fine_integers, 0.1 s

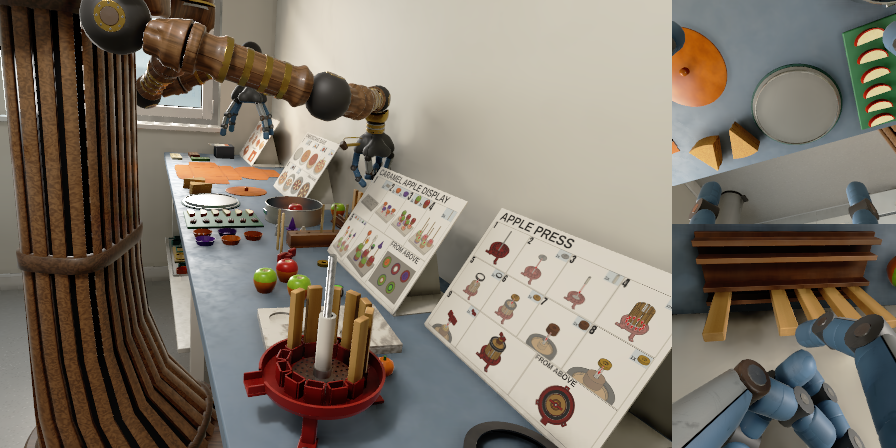R 678 322 180, 7 19 -98, 39 90 20, 0, tips 0 34 121, 27 0 179, 0 27 179, 18 0 148. L 216 601 287, 0 0 -100, 71 -71 0, 195, tips 0 110 179, 110 0 179, 0 -110 179, -110 0 179. Base. Camera 495 -1229 479, 5 96 -28, 100 -2 9
67799,32176,17994,6323,30337,3145,0,0,3436,12062,2736,-23,17933,-9,2672,17906,1772,17,14780,21624,60082,28674,29012,11995,54,19540,0,10975,17883,10984,0,17878,-2,-10982,17880,-10981,0,17880,0,0,0

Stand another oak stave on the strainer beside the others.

67942,32241,17623,6336,30315,3166,0,0,3421,11959,2748,-16,17930,-1,2681,17902,1844,20,14631,21637,60116,28654,29008,11994,39,19540,0,10975,17883,10984,0,17878,-2,-10982,17879,-10981,0,17880,1,-12,0
